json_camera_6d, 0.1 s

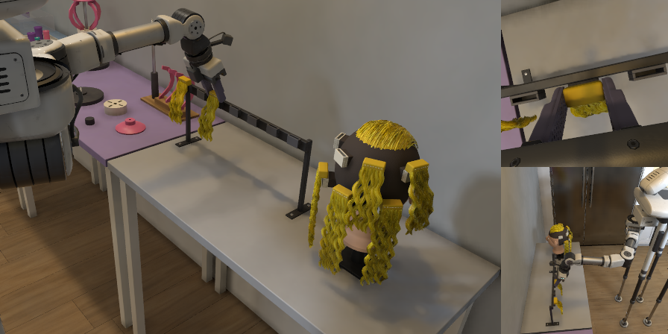R -95 -199 1344, 26 65 71, 68 40 -62, 39. Base. Camera 739, 6 -86 -50
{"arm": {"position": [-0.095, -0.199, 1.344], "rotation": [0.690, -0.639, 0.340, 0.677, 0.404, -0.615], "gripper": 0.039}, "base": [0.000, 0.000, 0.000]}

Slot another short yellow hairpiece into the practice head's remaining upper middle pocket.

{"arm": {"position": [-0.093, -0.215, 1.333], "rotation": [0.690, -0.638, 0.342, 0.677, 0.404, -0.615], "gripper": 0.030}, "base": [0.000, 0.000, 0.000]}
